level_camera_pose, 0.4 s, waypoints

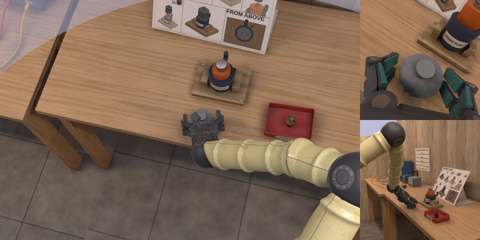R -49 1468 590, -7 69 72, 100 0 10, 94. Camera 1507, -8 92 37, 100 8 0
R488867398493569572600500510094

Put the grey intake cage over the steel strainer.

R488867398493569572600500510058
